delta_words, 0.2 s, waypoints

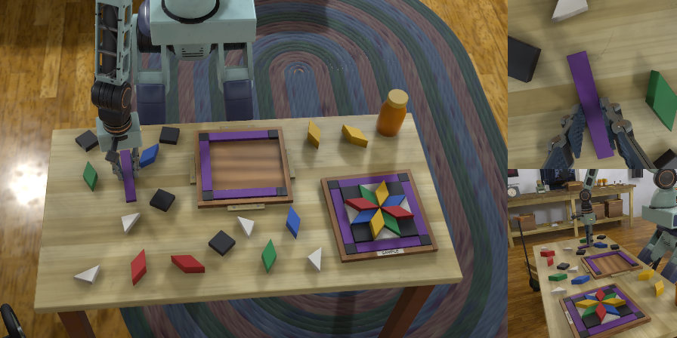R -253 1308 918, 0 100 0, -98 0 -22, 24. Base. Camera 1334, 4 81 58, 100 -4 0

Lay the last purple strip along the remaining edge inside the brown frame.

R up 3 tipaway 0 close 7 B500500500
